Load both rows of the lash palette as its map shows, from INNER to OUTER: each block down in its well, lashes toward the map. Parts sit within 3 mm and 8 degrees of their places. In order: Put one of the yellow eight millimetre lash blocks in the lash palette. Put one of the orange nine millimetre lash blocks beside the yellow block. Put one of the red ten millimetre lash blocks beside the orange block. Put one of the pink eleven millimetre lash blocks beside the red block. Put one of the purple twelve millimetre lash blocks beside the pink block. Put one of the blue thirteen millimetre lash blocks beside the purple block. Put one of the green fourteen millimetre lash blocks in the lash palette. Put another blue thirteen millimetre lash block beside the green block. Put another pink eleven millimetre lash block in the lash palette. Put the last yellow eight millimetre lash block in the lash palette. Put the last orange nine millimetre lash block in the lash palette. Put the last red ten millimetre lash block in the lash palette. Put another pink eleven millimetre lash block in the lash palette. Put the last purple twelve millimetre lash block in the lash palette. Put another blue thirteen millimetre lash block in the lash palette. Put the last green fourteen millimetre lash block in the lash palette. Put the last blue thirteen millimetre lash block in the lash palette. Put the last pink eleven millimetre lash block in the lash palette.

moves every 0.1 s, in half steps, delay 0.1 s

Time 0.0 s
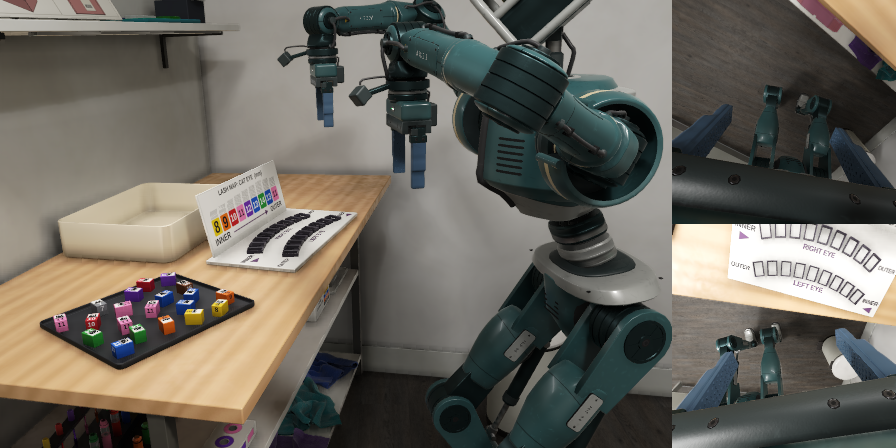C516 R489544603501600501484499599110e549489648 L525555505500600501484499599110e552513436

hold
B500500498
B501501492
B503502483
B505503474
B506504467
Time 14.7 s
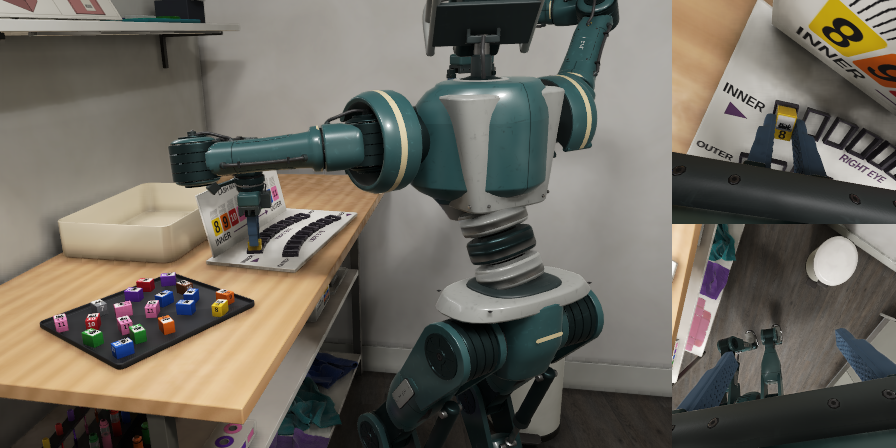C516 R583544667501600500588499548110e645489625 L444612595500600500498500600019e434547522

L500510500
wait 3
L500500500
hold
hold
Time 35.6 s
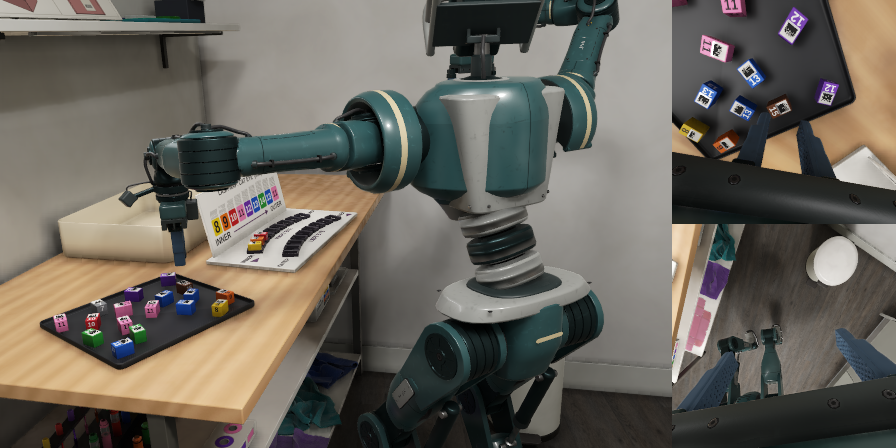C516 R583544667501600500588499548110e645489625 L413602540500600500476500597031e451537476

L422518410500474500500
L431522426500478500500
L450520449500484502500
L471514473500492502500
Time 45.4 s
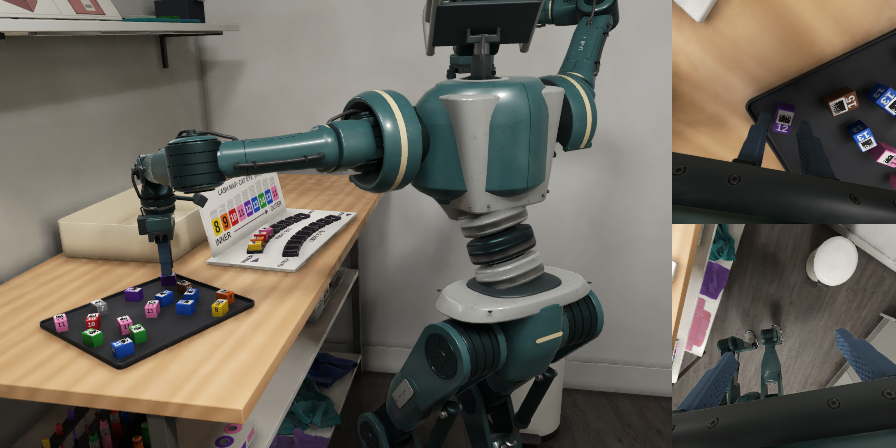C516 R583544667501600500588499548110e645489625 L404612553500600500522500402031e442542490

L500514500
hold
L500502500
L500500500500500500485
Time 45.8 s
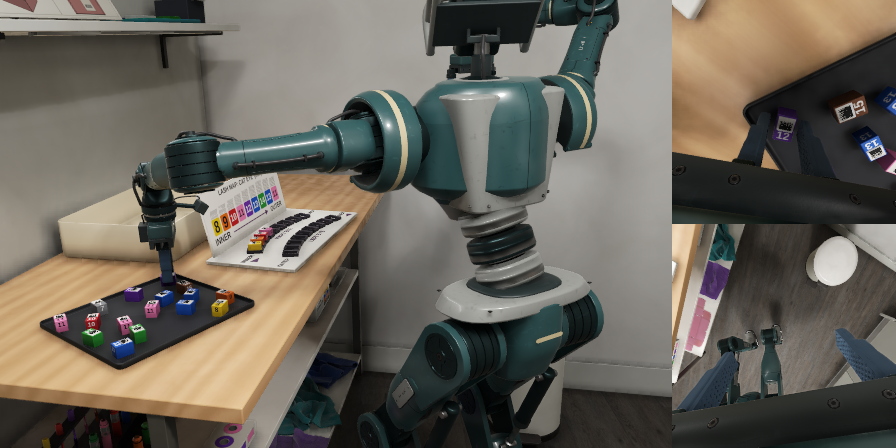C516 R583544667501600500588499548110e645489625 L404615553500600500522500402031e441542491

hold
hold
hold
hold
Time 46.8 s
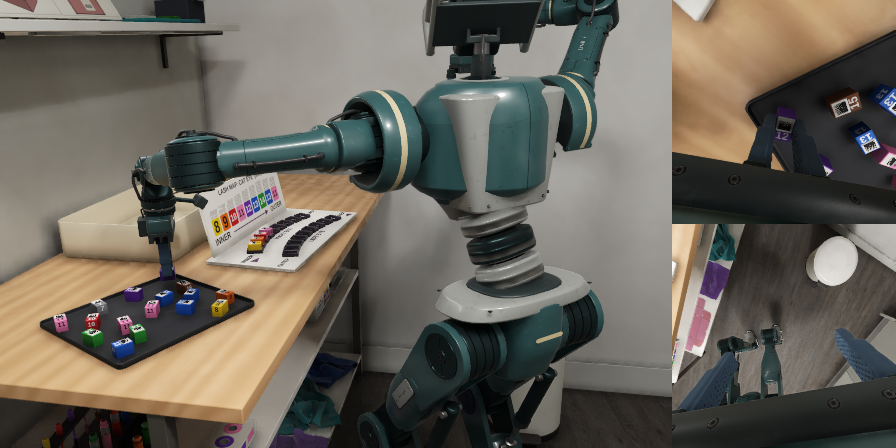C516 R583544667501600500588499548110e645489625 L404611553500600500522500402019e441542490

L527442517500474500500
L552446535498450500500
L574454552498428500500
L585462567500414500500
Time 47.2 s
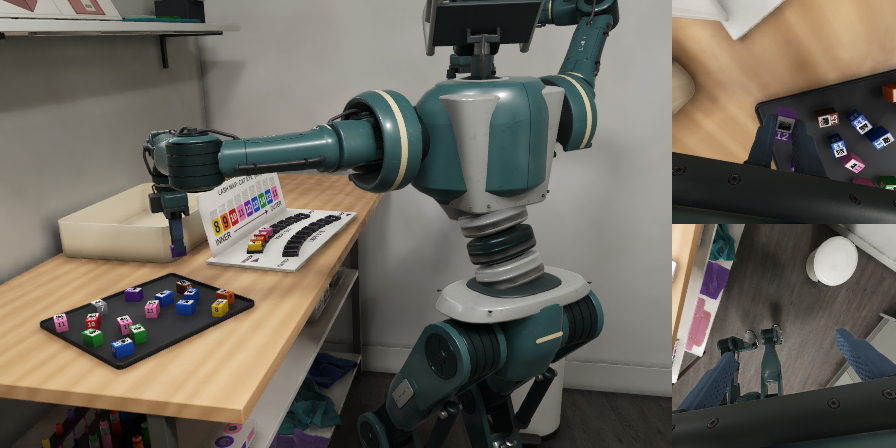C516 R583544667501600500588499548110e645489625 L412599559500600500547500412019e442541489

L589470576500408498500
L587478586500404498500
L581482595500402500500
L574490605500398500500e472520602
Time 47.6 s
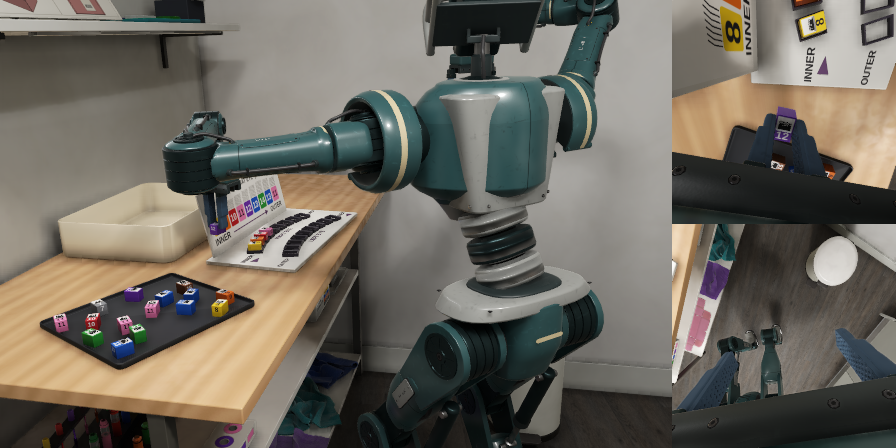C516 R583544667501600500588499548110e645489625 L430593576500600500592500460019e438544499

L568498614500396498500
L556508620500394498500
L547516624500394500500
L536528627500396500500
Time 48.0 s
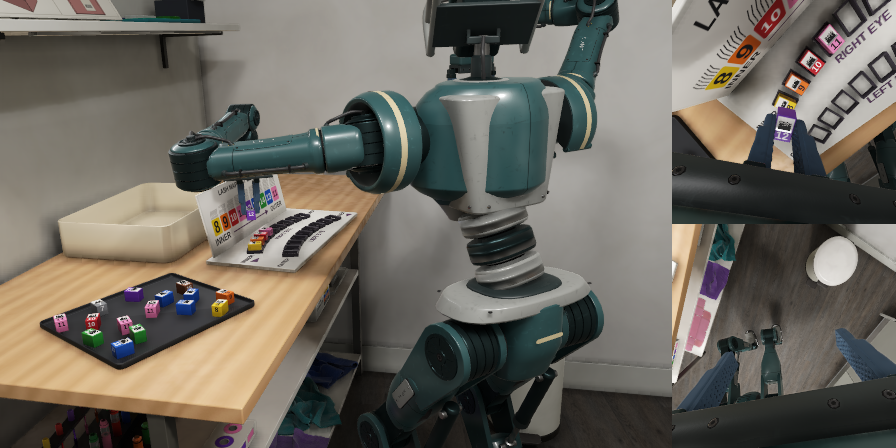C516 R583544667501600500588499548110e645489625 L444594600500600500594500533019e434548523

L527538630502396500500
L516546615502406500500
L508546596502422500500
L502536564502446500500
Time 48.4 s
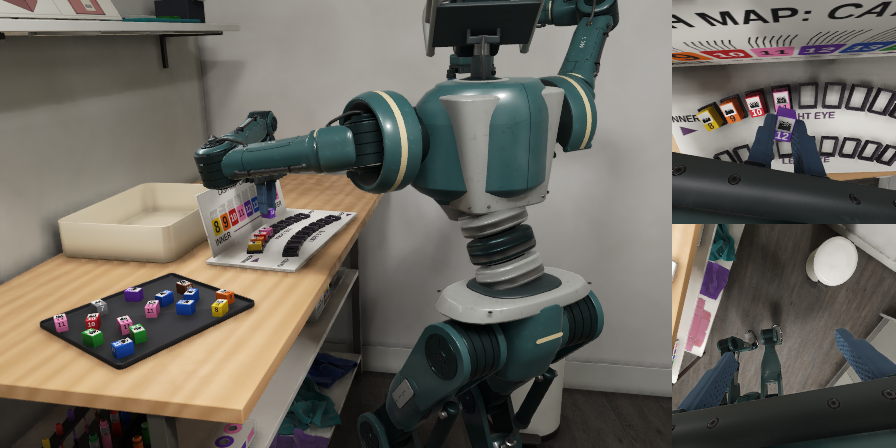C516 R583544667501600500588499548110e645489625 L450602625500600499551500586019e438554549

L498524534502468500500
L495512513e504498509
L497504503500496500500
hold
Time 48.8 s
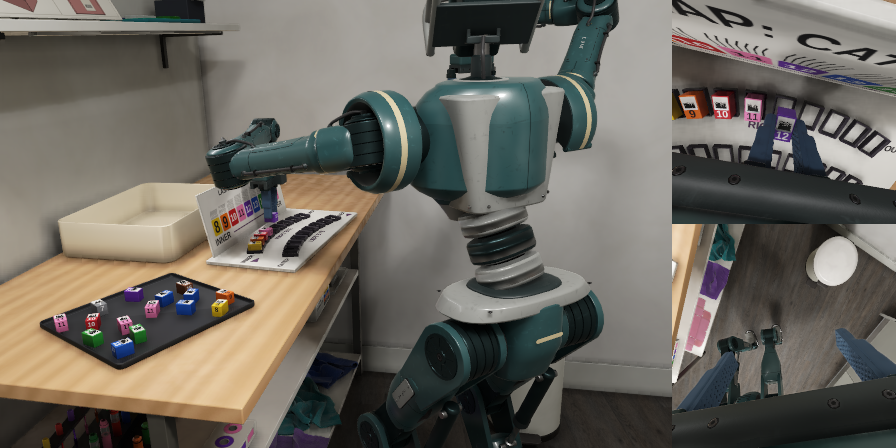C516 R583544667501600500588499548110e645489625 L450606632500600500532500595019e442556558

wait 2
L500500500
L500504500
L498514500
L499522498
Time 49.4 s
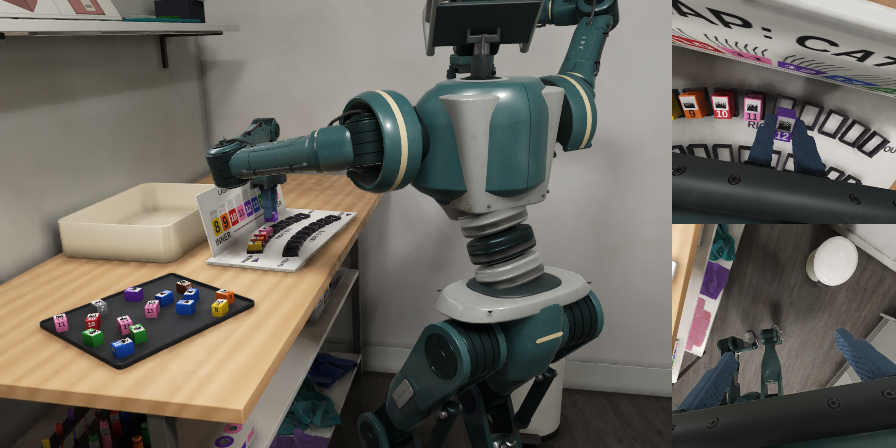C516 R583544667501600500588499548110e645489625 L450606632500600500532500595019e442556558

L499526498500498500500
L500522500
L500520500
L500516500
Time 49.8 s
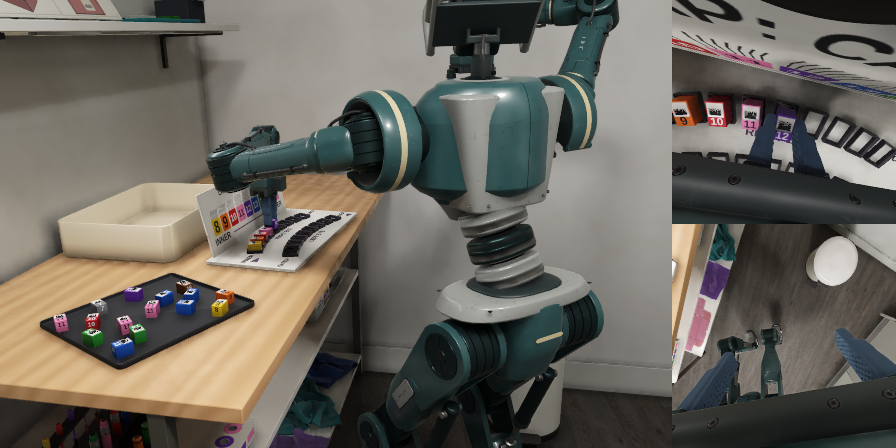C516 R583544667501600500588499548110e645489625 L449611632500600500531500595019e442558557

L500512500
L500508500
hold
L500502500
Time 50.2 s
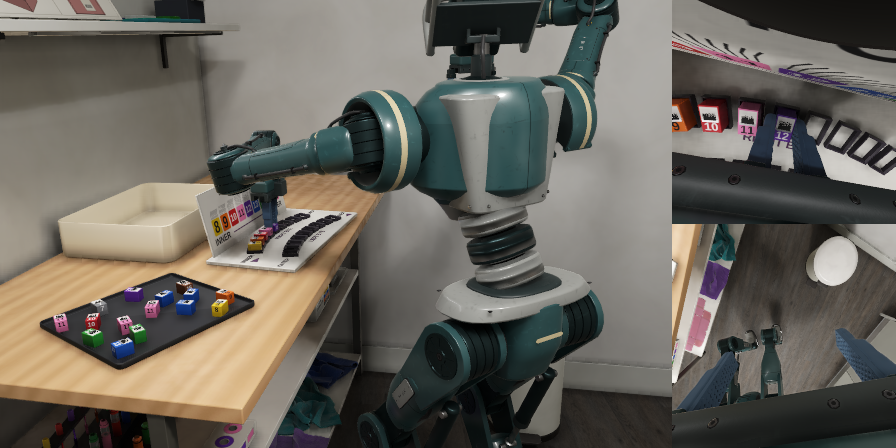C516 R583544667501600500588499548110e645489625 L449614632500600500531500595019e443559557

hold
hold
L500502500500500500510
L500502500500500500506
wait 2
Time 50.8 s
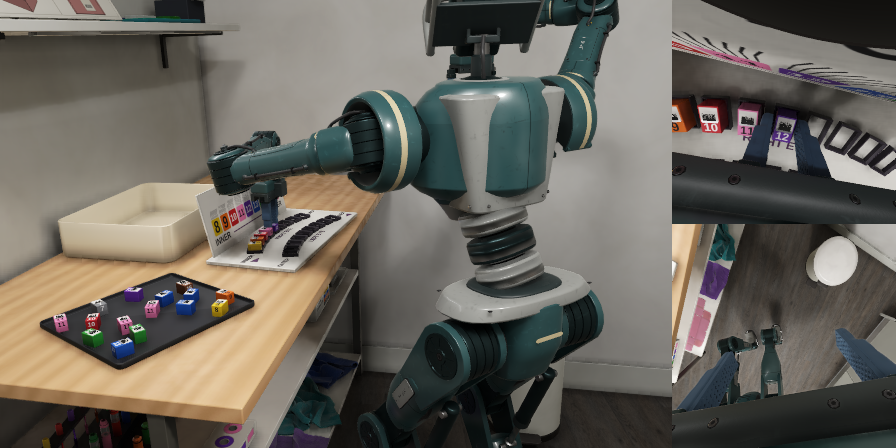C516 R583544667501600500588499548110e645489625 L449614632500600500531500595025e443559557

L500498500
L500494500
L500484500
L499468498
L498456489
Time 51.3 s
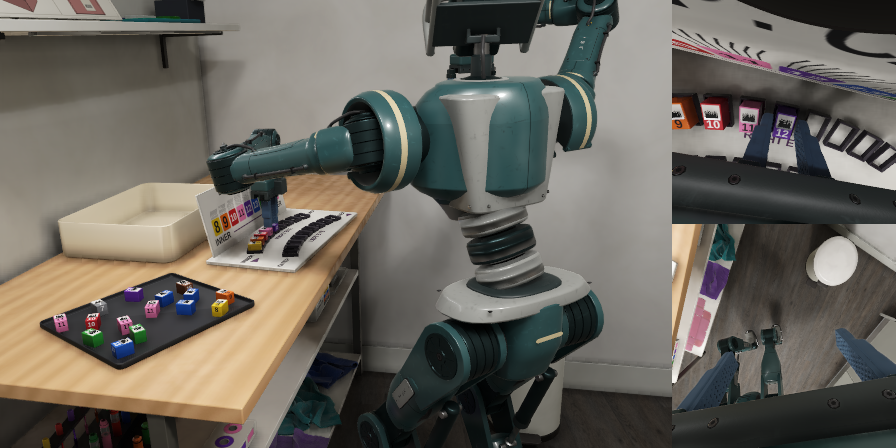C516 R583544667501600500588499548110e645489625 L449612632500600500531500595025e442559557

L497456470
L497464444500500500506
L490478411
L485492388500498500500e470486392
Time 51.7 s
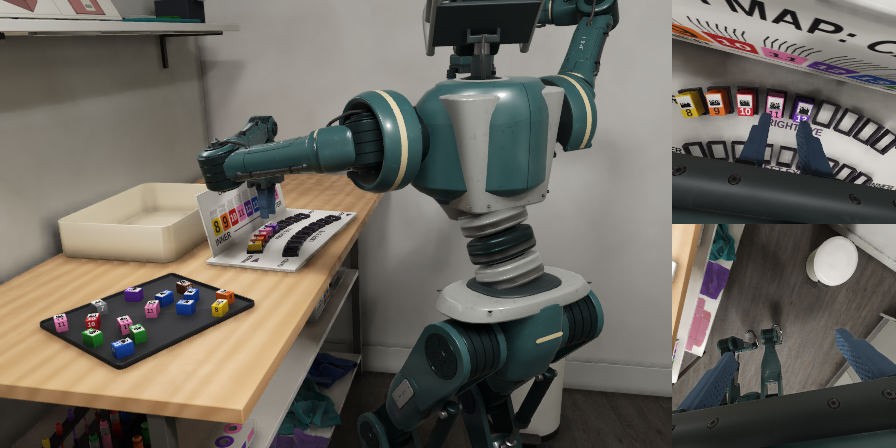C516 R583544667501600500588499548110e645489625 L449603623500600500531500595031e439556551

L479500376498488500500
L474502373498478500500
L470502372500462498500
L466500373500450498500
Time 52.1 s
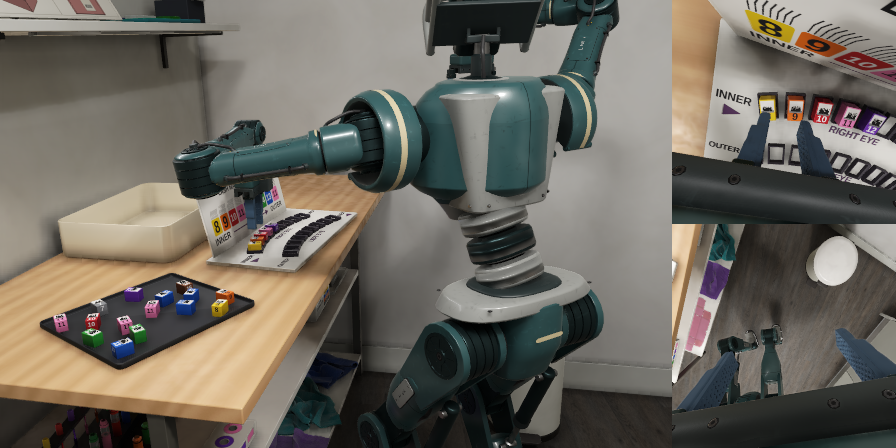C516 R583544667501600500588499548110e645488625 L444603598499600500520500598031e434553527

L461500374499442498500
L456502379498438500500
L450502380498438500500
L446500381498438500500
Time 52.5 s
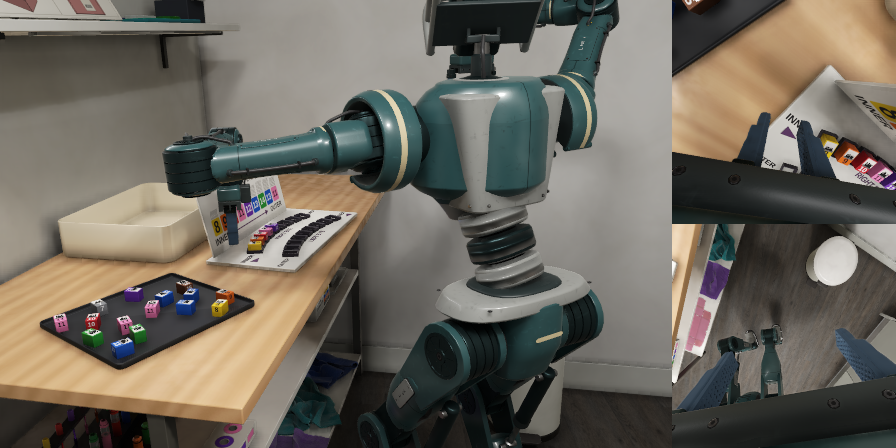C516 R583544667501600500588499548110e645488625 L435603571500600500477499597031e438545499

L441500384500438500500
L438504387500438500500e553460424
L433508392500440500500e547472441
L433514398499442498500e537482457
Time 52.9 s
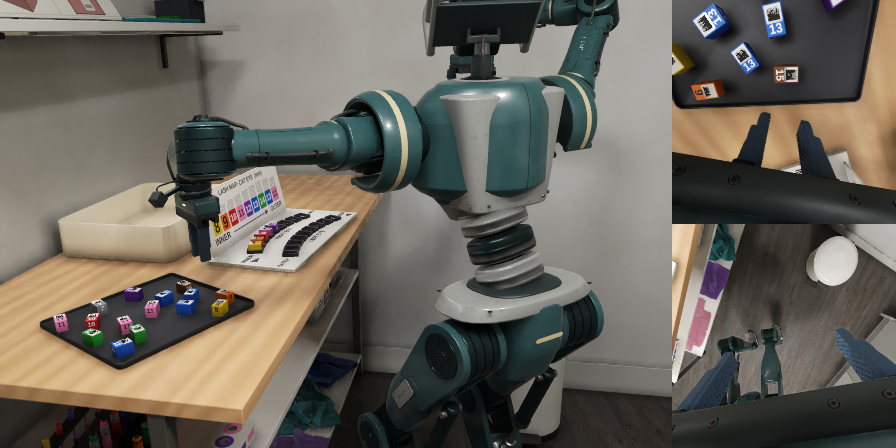C516 R583544667501600500588499548110e645489625 L422603546500600500437500577031e448535479

L438520414498450500500
L450520433500460500500
L468514460500476500500
L486508480500488500500
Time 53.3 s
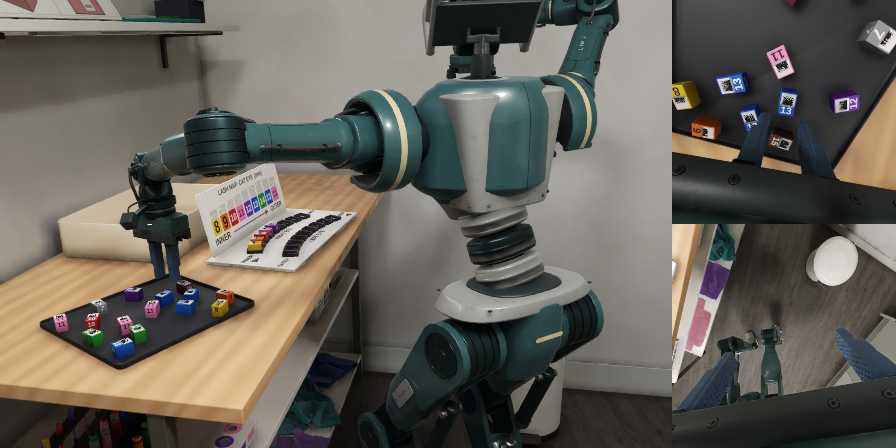C516 R583544667501600500588499548110e645488625 L410607530500600500414500552031e454532473

L495504495
hold
hold
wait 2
L501512502
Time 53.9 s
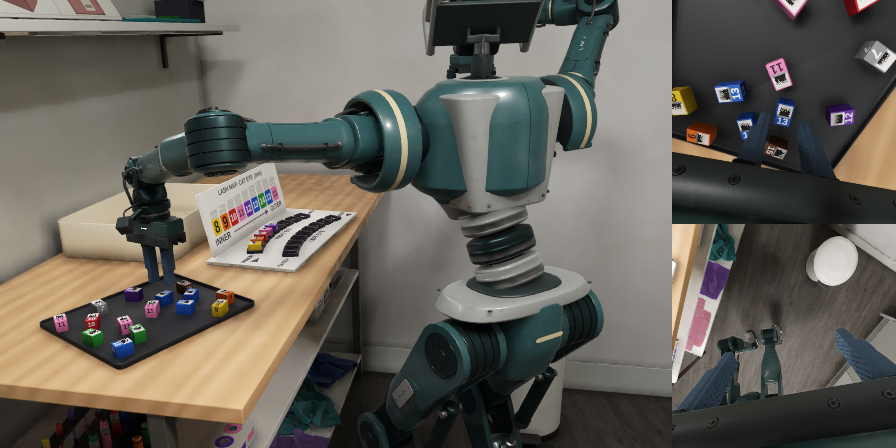C516 R583544667501600500588499548110e645488625 L409607528500600500413500549031e455531473

L501526502500498500500
L500532500
L500530498
L500520500
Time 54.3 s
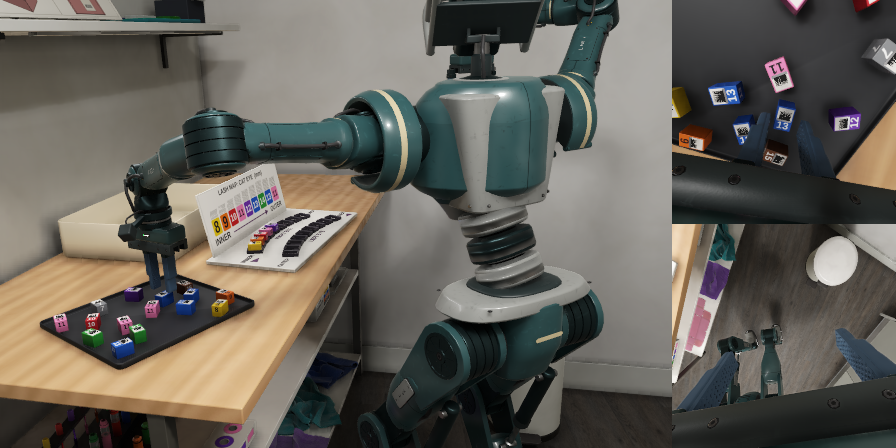C516 R583544667501600500588499548110e645488625 L409612528500600500413500549031e454532474

L500514500
hold
hold
hold
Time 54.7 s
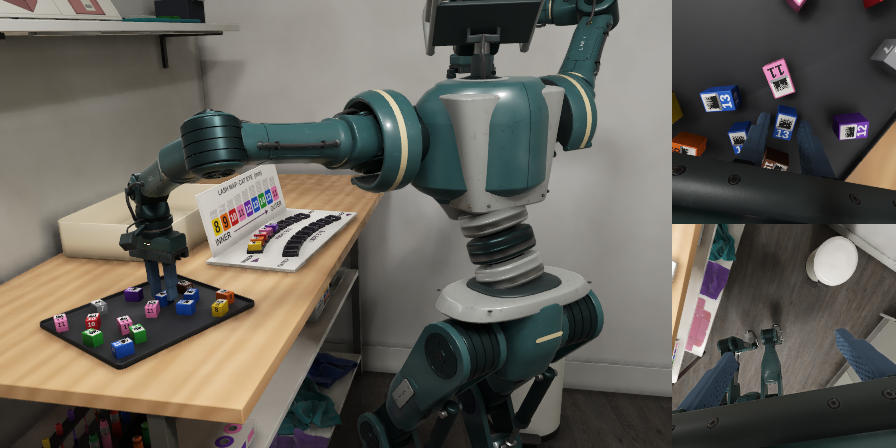C516 R583544667501600500588499548110e645488625 L409615528500600500413500549031e453532474

L500500500500500500485
hold
hold
hold
hold
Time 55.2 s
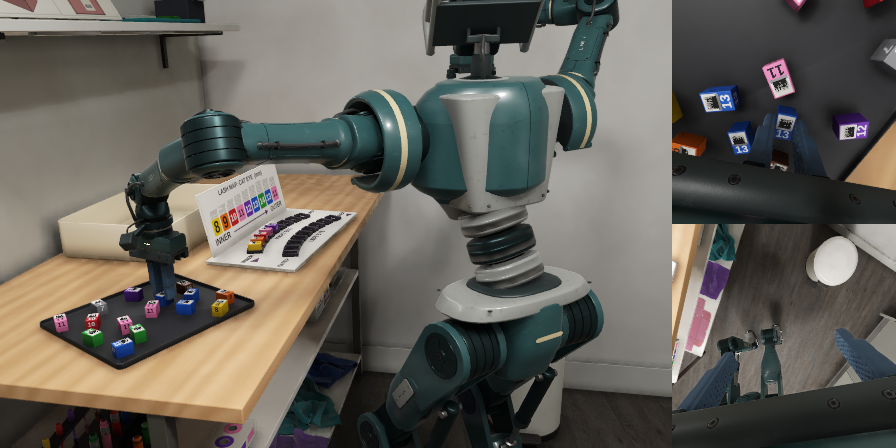C516 R583544667501600500588499548110e645488625 L409615528500600500413500549020e453532474

hold
L500494500500500500496
L500486500
L500470500
L501458502
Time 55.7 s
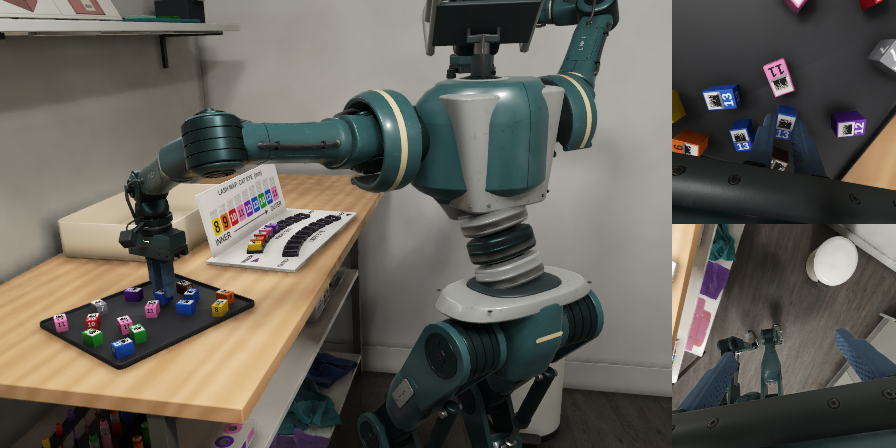C516 R583544667501600500588499548110e645488625 L409613528500600500413500549019e453532474

L508452510500506500500
L519454525500516500500
L537468552500530500500
L554484576498542500500
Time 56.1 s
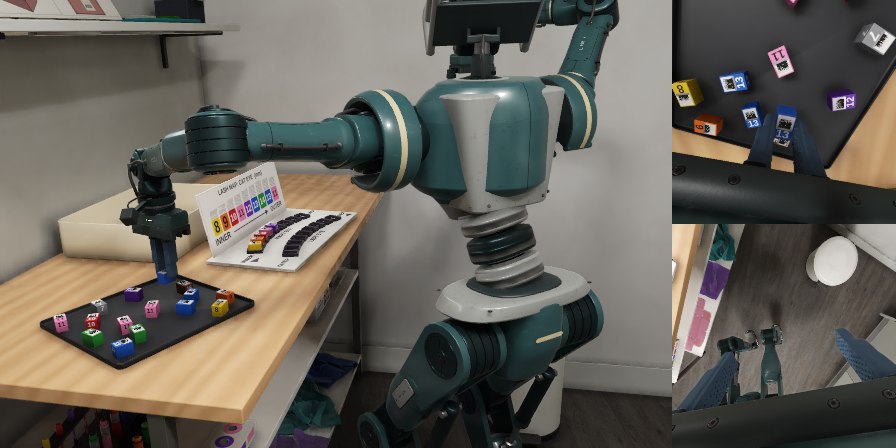C516 R583544667501600500588499548110e645488625 L412603532500600500417500555019e455531473

L564496595498552500500
L566498606500558500500
L564500611502562500500
L562500613502562500500
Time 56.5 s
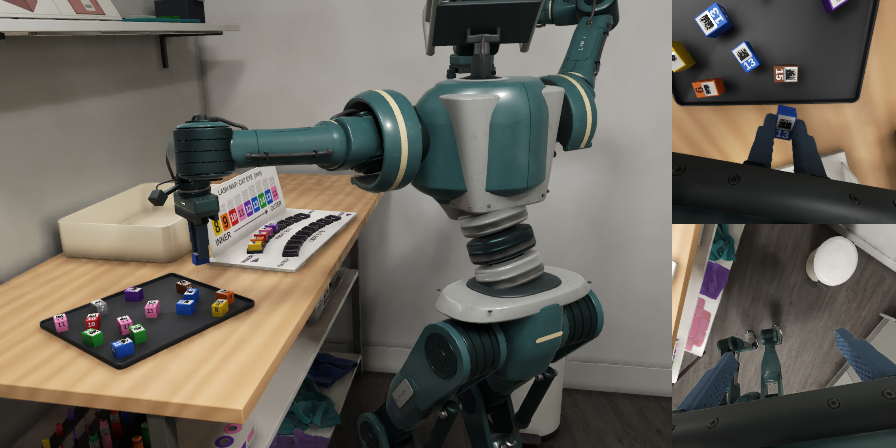C516 R583544667501600500588499548110e645488625 L425602553500600500444500583019e448535480

L559500616500560500500
L555500617500560500500
L550500620500560500500e463546617
L546498621502560500500
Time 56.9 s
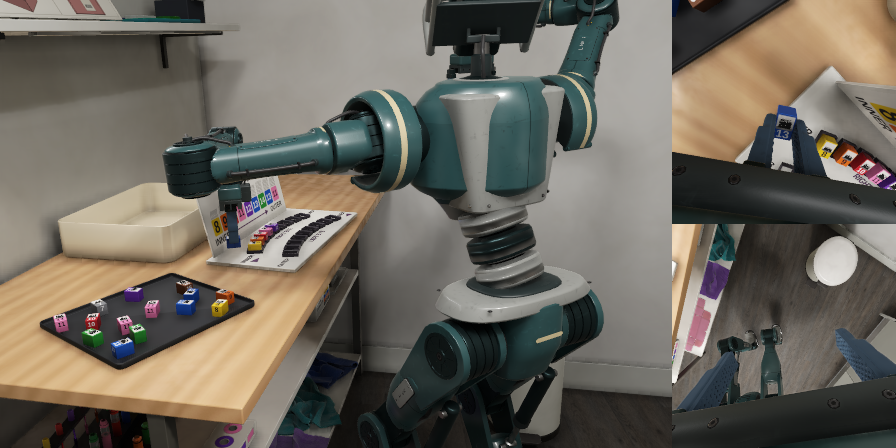C516 R583544667501600500588499548110e645488625 L438602577500600500486500599019e438546500

L541498623502560500500
L539500624500556500500
L534500627500546500500
L532500629502534500500
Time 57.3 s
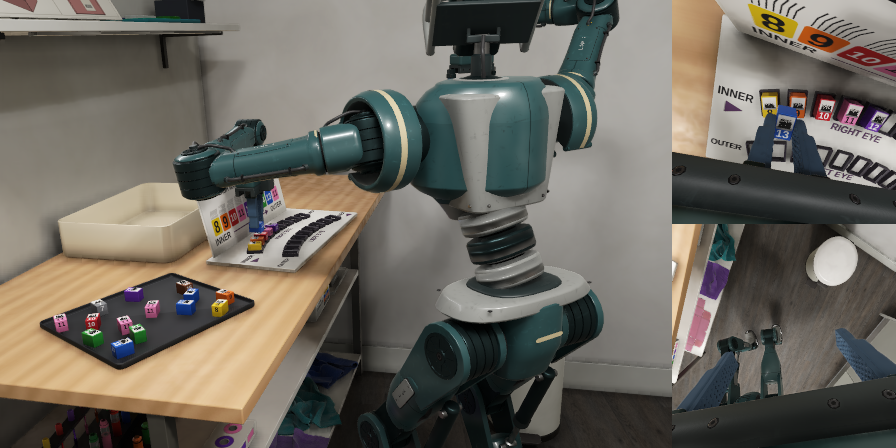C516 R583544667501600500588499548110e645488625 L446602604500600499528500596019e434553527

L526504627502520500500
L522510624502508500500e536500617
L516514608
L510514589
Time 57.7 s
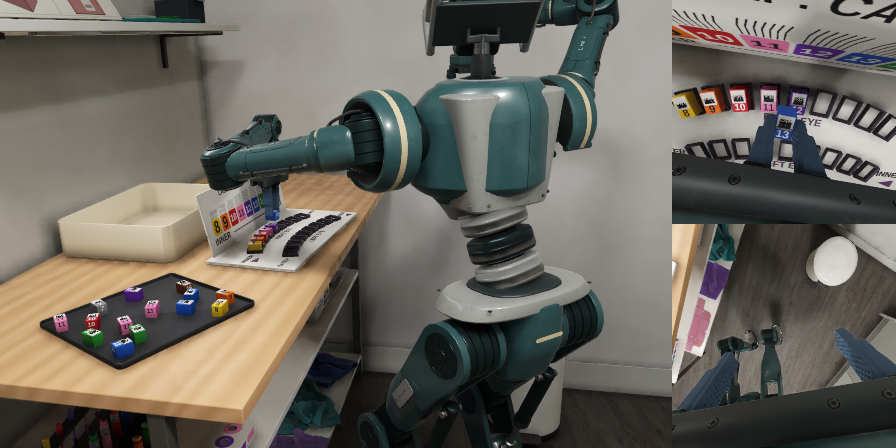C516 R583544667501600500588499548110e645488625 L452604630500600499540501592019e440556554

L505512557
L501508529
L498504510
hold
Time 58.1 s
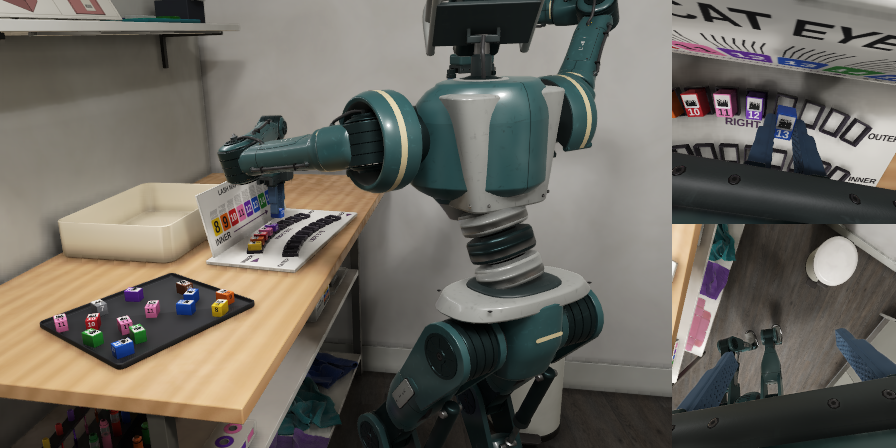C516 R583544667501600500588499548110e645488625 L453606640500600500540500592019e447556566

L500500500500500500500
hold
L500502500
L499512498
L500522498
L500526498
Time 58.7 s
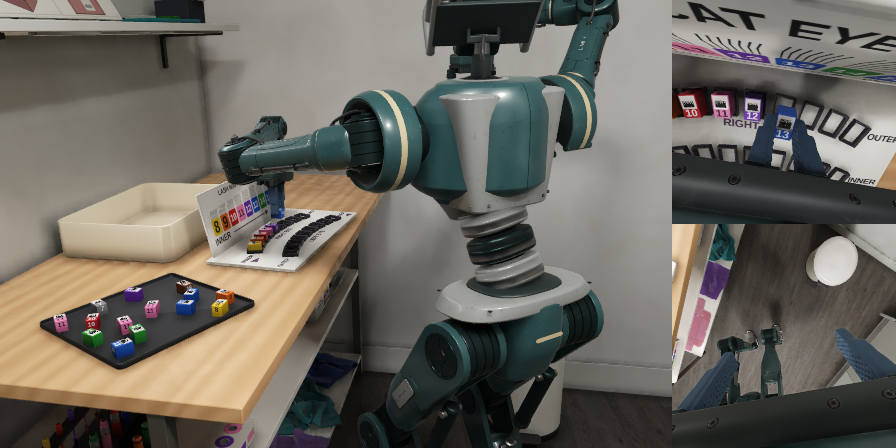C516 R583544667501600500588499548110e645488625 L453607641500600500540500592019e447556566

L500524498
L500520500
L500516500
L500512500
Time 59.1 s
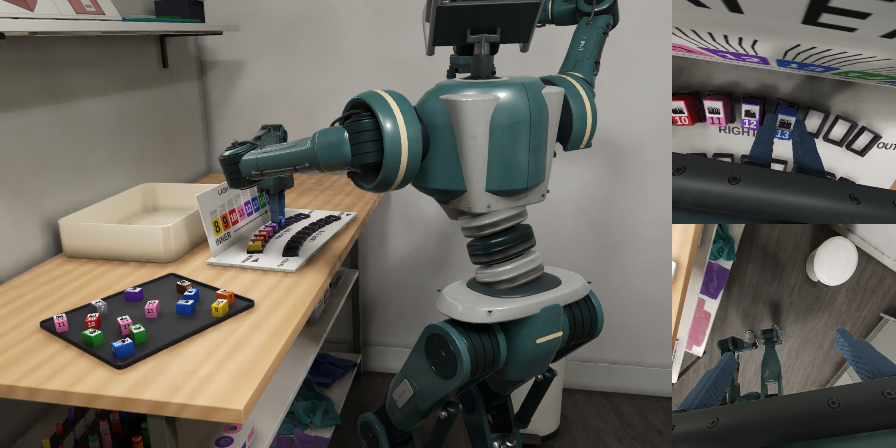C516 R583544667501600500588499548110e645489625 L453612640500600500540500592019e447559566

L500510500
hold
L500502500
hold
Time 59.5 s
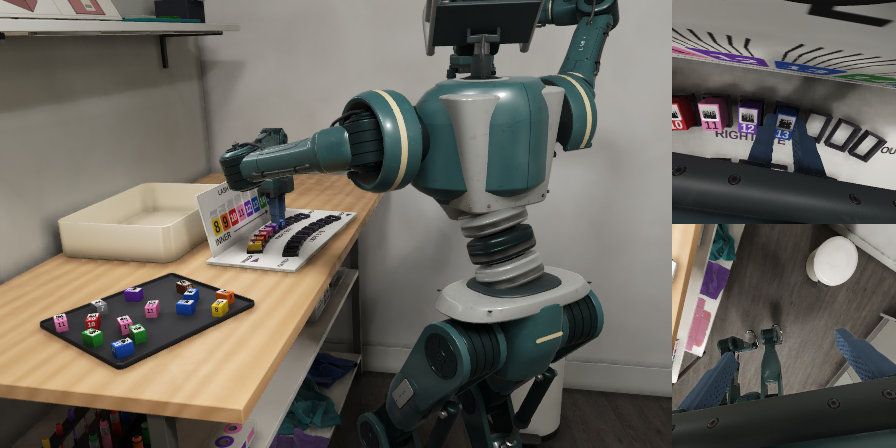C516 R583544667501600500588499548110e645488625 L453613640500600500540500592019e447559566

hold
L500502500500500500510
L500502500500500500506
hold
hold
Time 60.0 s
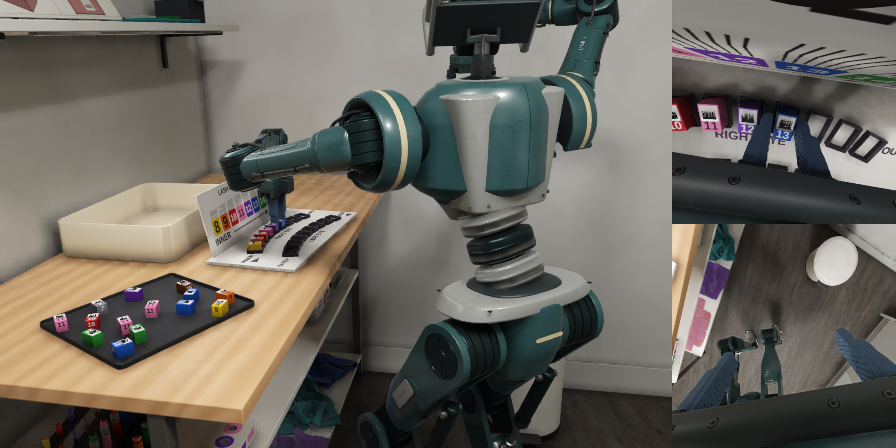C516 R583544667501600500588499548110e645489625 L453614640500600500540500592025e447559566

L500496500
L500492500
L498480500
L499464498
L498452483
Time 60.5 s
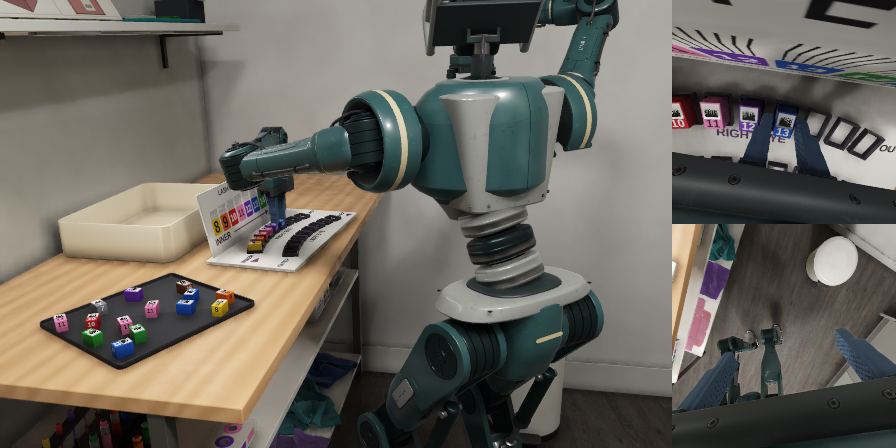C516 R583544667501600500588499548110e645488625 L453612640500600500540500592025e447559565

L493450461
L485460431500498500506
L478474398500494500500e455486403
L473484377498482500500
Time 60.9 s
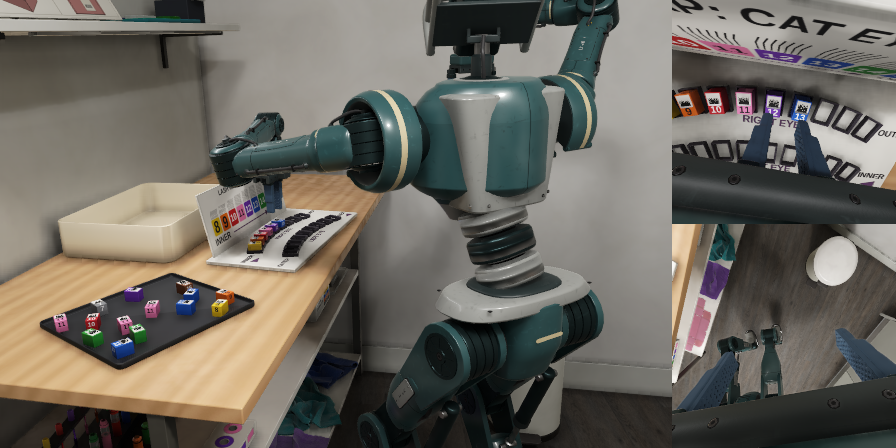C516 R583544667501600500588499548110e645488625 L451602632500600500539500592031e442556558

L467488367498462500500
L464490364499442498500
L462492362499426498500
L460494363498416500500
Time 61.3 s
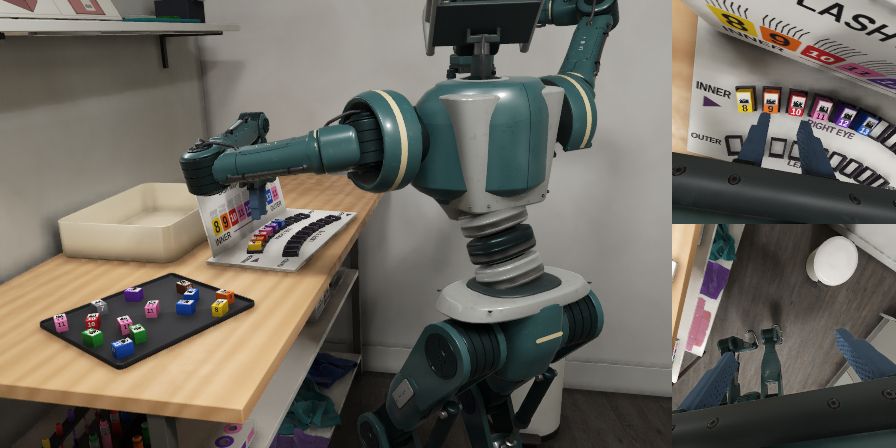C516 R583544667501600500588499548110e645489625 L445599606500600500515500599031e434553532

L457496365500414500500
L453496366500412500500
L451496367499412498500
L450500369499414498500
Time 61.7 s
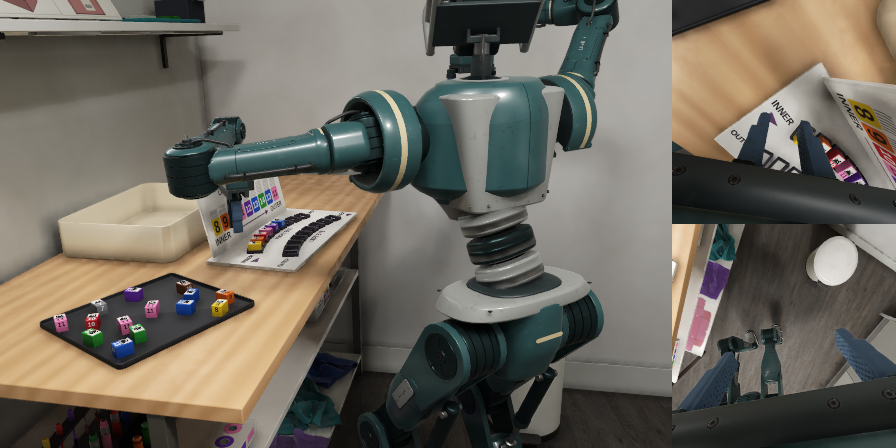C516 R583544667501600500588499548110e645489625 L435598577499600501455499589031e437546502

L448502371498414500500
L444502372498414500500e562456408
L441502373500414500500
L439504375500414500500
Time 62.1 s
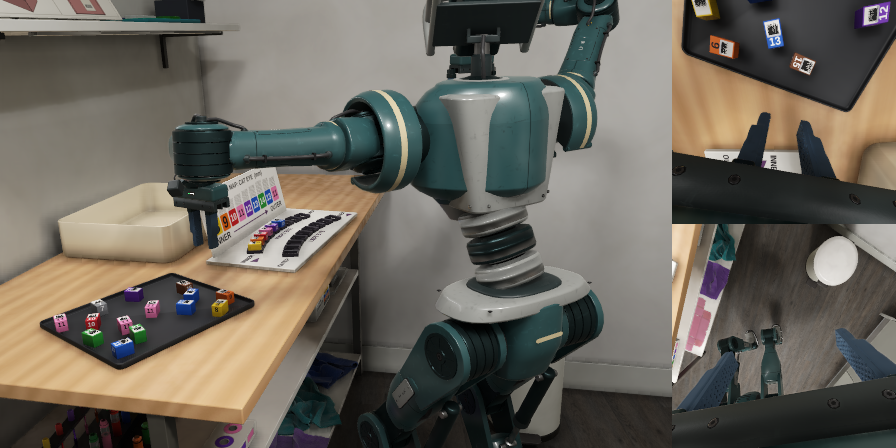C516 R583544667501600500588499548110e645489625 L424598549500600500411500545031e449535479

L436506376498414500500
L434508378498414500500
L432510379500416500500e530488476
L429516381500416500500e518498486
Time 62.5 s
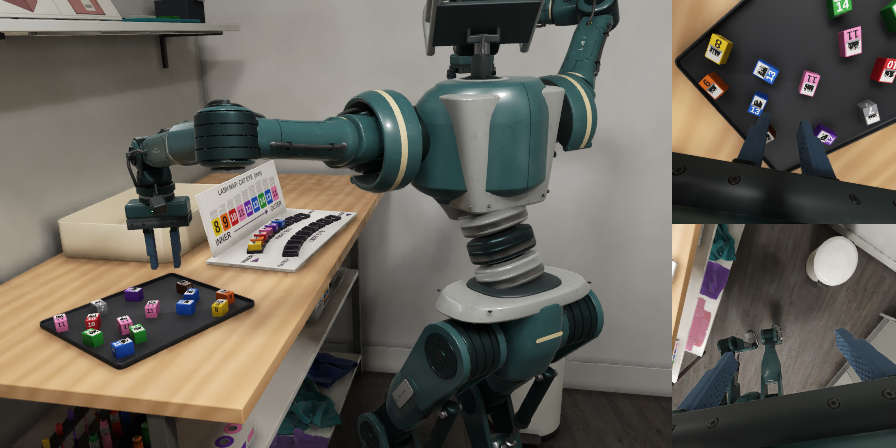C516 R583544667501600500588499548110e645488625 L411599523500600500402500483031e460528468

L427522382500416500500e503504497
L430528393498422500500
L441532410498434500500
L457528437498452501500
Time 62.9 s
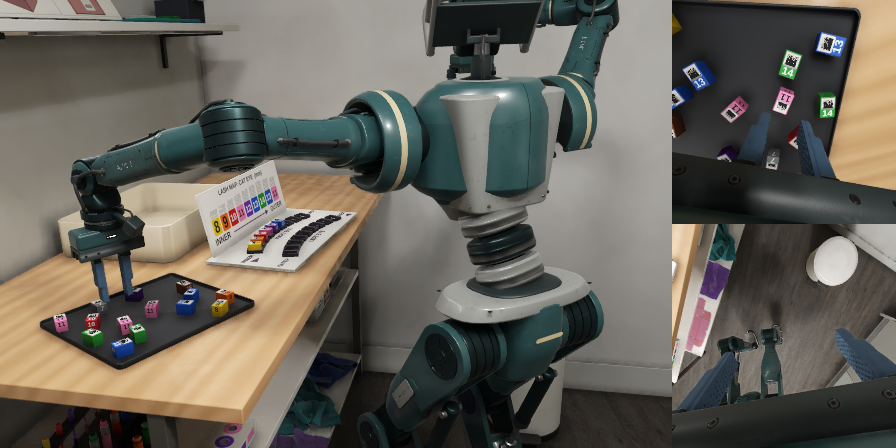C516 R583544667501600500588499548110e645489625 L396603498501600501429501429031e461529467

L473518465500472502500
L489508487
L497504497500498500500
hold
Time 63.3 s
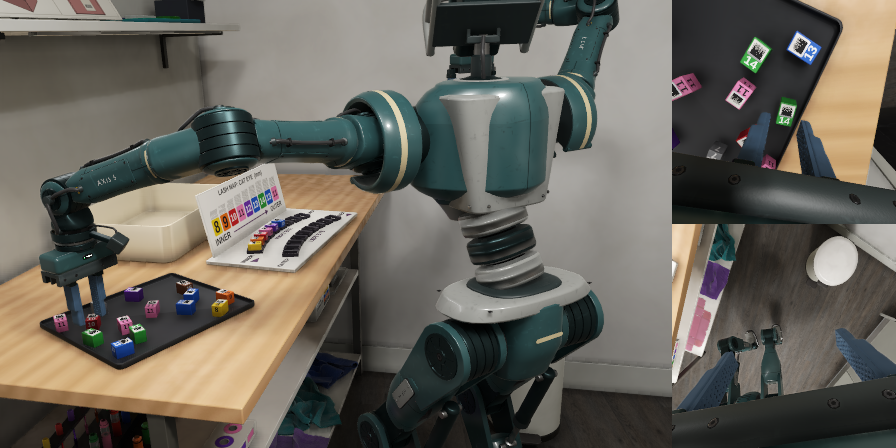C516 R583544667501600500588499548110e645489625 L389607489500600501449501414031e458530469

hold
hold
hold
L500512500
L502524499
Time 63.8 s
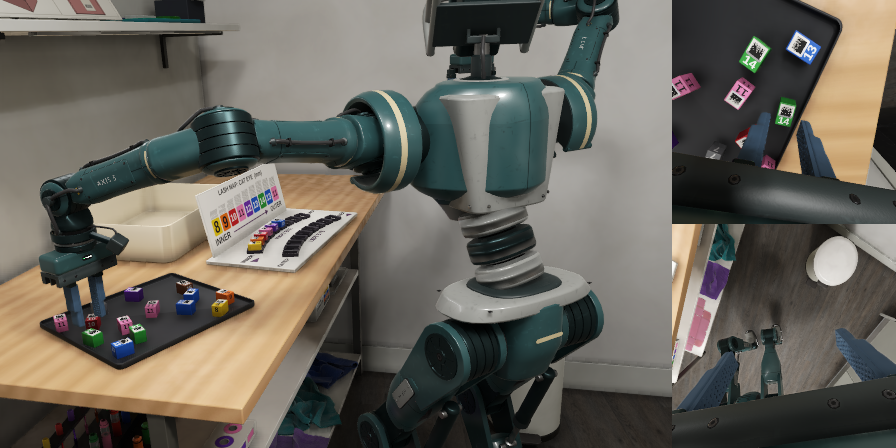C516 R583544667501600500588499548110e645489625 L389607489500600500449500414031e458530469

L502530499
L500528500
L500520500
L500514500
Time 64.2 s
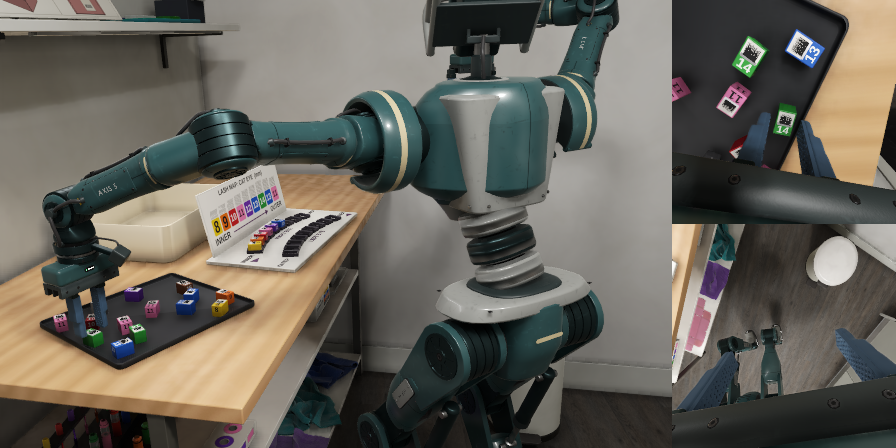C516 R583544667501600500588499548110e645489625 L390613488500600500448500414031e457531470

hold
hold
L500500500500500500485
hold
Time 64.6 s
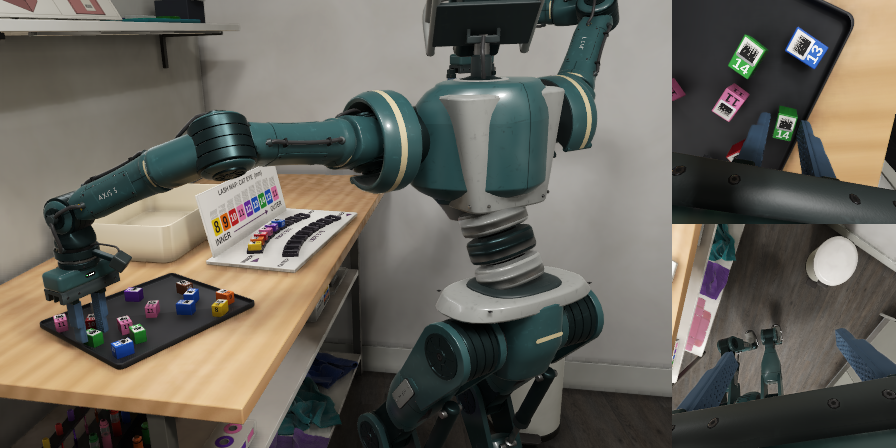C516 R583544667501600500588499548110e645489625 L390614488500600500448500414031e457532470

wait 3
L500502500500500500496
hold
hold
L500496500
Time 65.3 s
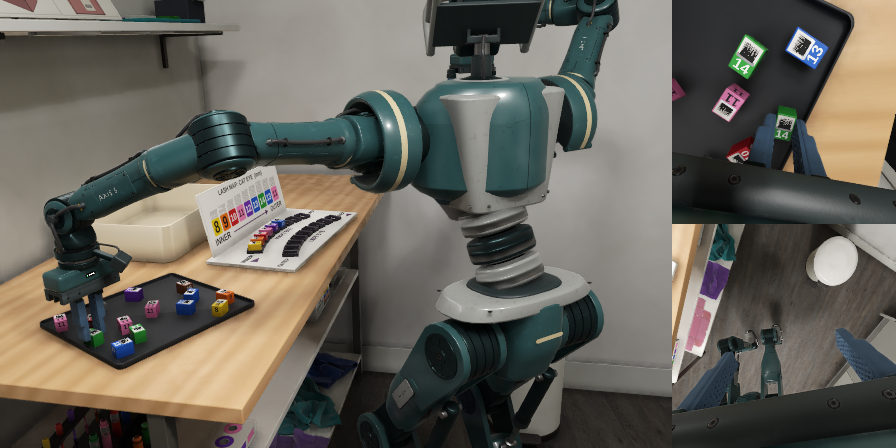C516 R583544667501600500588499548110e645489625 L390615488500600500448500414019e457532470

L500488500
L500470500
L501456502500502500500
L509448512500510500500
